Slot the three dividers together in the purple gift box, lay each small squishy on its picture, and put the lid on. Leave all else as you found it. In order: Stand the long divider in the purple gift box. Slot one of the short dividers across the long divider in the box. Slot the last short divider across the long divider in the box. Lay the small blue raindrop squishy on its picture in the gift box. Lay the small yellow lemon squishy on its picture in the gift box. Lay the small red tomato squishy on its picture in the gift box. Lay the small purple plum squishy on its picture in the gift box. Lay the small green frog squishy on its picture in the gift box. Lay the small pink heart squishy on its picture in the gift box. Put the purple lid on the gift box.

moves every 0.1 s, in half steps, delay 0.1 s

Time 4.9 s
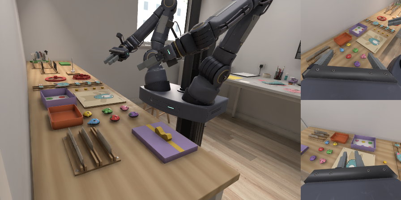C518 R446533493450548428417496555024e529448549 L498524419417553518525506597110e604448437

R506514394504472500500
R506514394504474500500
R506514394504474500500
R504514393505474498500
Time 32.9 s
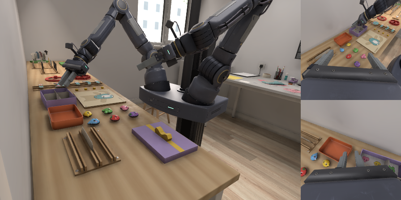C518 R411553439469567433409500541024e457460528 L498524419417553518525506597110e604448437

R559498418500464500500
R559498418500464500500
R561498419499464502500
R561498419499464502500
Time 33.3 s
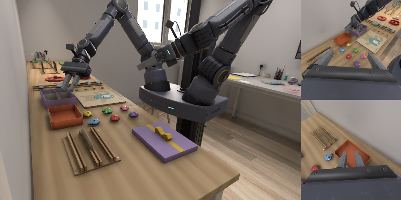C518 R424553420489567427401501515024e458461515 L498524419417553518525506597110e604448437

R559496418500464500500
R558498420500464500500
R559498423498464499500
R558498425498464499500
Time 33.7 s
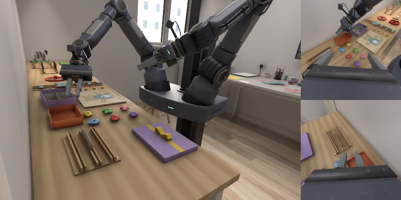C518 R437553402510567427401500487024e458465501 L498524419417553518525506597110e604448437

R557498422500464500500
R556500424500466500500
R558508425498466499500
R550522434498468499500
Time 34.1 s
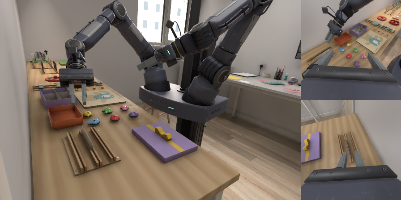C518 R449553385529567432408500461024e459472486 L498524419417553518525506597110e604448437

R531544459500480500500
R517554481499490502500
R506544496
R500526500498500499500
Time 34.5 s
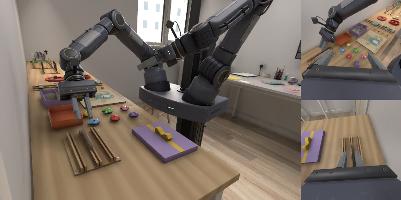C518 R457562374541567438416500445024e459483474 L498524419417553518525506597110e604448437

hold
R499502502
hold
R501498503
hold
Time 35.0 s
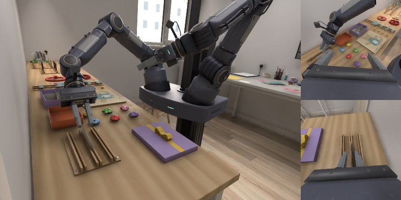C518 R457566374541567438416500445024e457486473 L498524419417553518525506597110e604448437

hold
hold
hold
R498498504
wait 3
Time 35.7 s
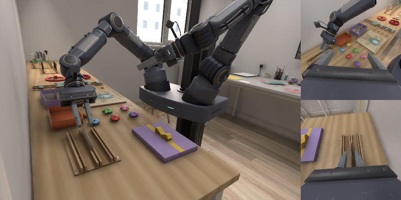C518 R457565374541567438416500445024e457486474 L498524419417553518525506597110e604448437

R500508504
R498518506
R498528506
R498532504
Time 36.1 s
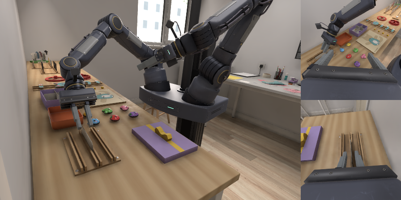C518 R456568375541567438416500445024e457487474 L498524419417553518525506597110e604448437

R498528504
R499520502
hold
R501502503
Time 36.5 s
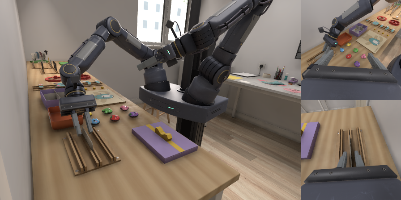C518 R456574375541567438416500445024e455490473 L498524419417553518525506597110e604448437

R501498503500502500476
hold
hold
hold
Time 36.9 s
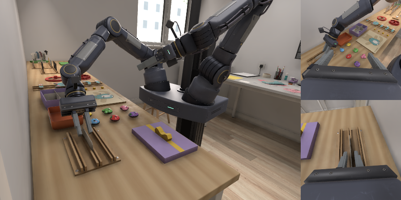C518 R456574375540567437416500446014e455490473 L498524419417553518525506597110e604448437

hold
hold
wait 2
R501484503
R501468503
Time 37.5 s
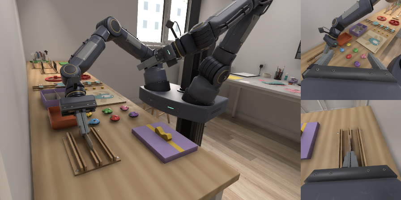C518 R456574375540567437416500446001e455490473 L498524419417553518525506597110e604448437

R502444501
R498424504
R488412519500508500500
R477416534500518500500
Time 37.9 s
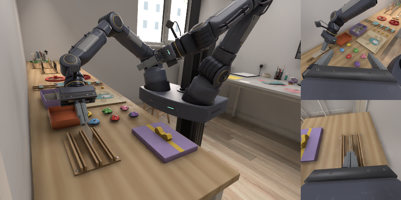C518 R456563375540567437416500446001e458484475 L498524419417553518525506597110e604448437

R465442552500526500500
R455470564500532500500
R451488570500536500500
R451496568500536500500
